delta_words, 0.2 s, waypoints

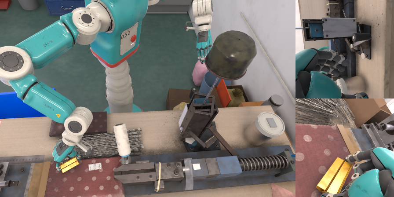R -201 605 164, 9 99 -14, -83 0 -56, 32, tips 10 4 82, 10 62 84, 4 29 42, -7 27 38, -14 27 35. L 235 485 517, 46 87 -17, 35 0 94, 41, tips 10 -5 82, 14 -56 82, 3 -56 83, -8 -56 80, -18 -57 72. Camera 668, 5 83 56, 100 -6 0

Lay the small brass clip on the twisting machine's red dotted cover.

R down 11 near 3 cw 1 close 15t500506500i500494501m500500501r500500500l500499500 L right 0 close 1t500500500i500500500m500500500l499500500
